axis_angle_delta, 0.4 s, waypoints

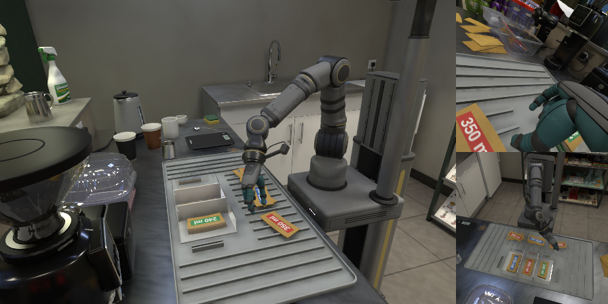R 418 236 71, -17 26 -95, 76 65 5, 29, tips 13 11 104, 13 67 105, 5 37 62. Base. Camera 632 835 509, -20 -89 -40, -97 24 -3

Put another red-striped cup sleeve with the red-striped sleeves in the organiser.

position: -5.6 1.5 -3.8; rotation: 0.17 0.27 -0.95 21.7; gripper: 2.9; thumb: 0.0 0.0 0.0; index: 0.0 0.0 0.0; middle: 0.0 0.0 0.0
base: 0.0 0.0 0.0
